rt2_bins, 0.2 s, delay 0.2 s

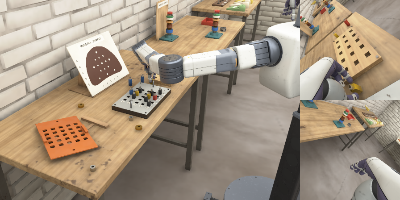R 398 -340 327, 0 0 -100, 88 -48 0, 96, tips 15 -12 123, 21 106 124, 4 106 125, -13 107 122, -28 104 102. L 546 434 43, 0 1 -100, -61 79 1, 13, tips 15 -27 125, 15 -67 125, 6 -43 74, -10 -40 66, -21 -39 60. Base. Camera -732 1107 726, 77 -40 -49, -46 -89 0

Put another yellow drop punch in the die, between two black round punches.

0 128 128 128 128 128 128 0 128 128 128 128 128 128 128 128 128 128 128 128 128 128 128 128 128 128 128 128 128 223 128 125 128 128 130 128 128 128 128 128 128 128 128 128 128 128 128 128
